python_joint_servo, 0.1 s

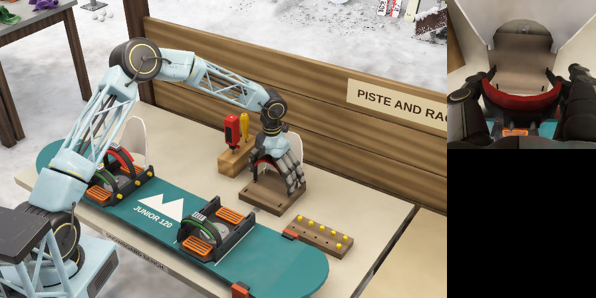R joints 7 53 -35 83 34 54 54, 738 -375 89, 0 0 -100, -28 -96 0, 136, tips 0 -81 177, 30 100 175, 0 79 179, -30 94 176. Torso joints 545. Base. Camera -652 -810 1239, 75 33 -58, 36 -93 -6
arm.servo_j([0.125, 0.929, -0.614, 1.456, 0.600, 0.947, 0.949])
arm.gripper.move(0.136)
arm.move_thumb(0.000, -0.081, 0.177)
arm.move_index(0.030, 0.100, 0.175)
arm.move_middle(0.000, 0.079, 0.179)
arm.move_ring(-0.030, 0.094, 0.176)
torso.move(0.545)
base.move(0.000, 0.000, 0.000)

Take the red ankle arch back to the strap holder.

arm.servo_j([0.130, 0.937, -0.611, 1.453, 0.604, 0.942, 0.949])
arm.gripper.move(0.121)
arm.move_thumb(0.000, -0.037, 0.179)
arm.move_index(0.030, 0.099, 0.175)
arm.move_middle(0.000, 0.008, 0.173)
